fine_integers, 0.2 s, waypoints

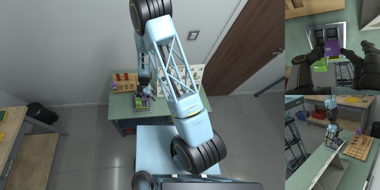R 533 195 115, 1 0 -100, -7 -100 0, 45, tips 0 -35 175, 30 95 176, 0 33 177, -30 95 176. Base. Camera 6 204 1070, 49 0 -87, 1 -100 0
53345,19493,11459,31354,-1137,174,4508,0,-3504,17521,3035,9507,17607,0,3334,17746,-3034,9492,17629,0,0,0

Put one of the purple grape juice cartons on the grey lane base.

53345,19409,11389,31356,-1146,317,5454,0,-4219,17521,3034,10507,17107,0,3948,17746,-3034,10492,17129,1,1,-2
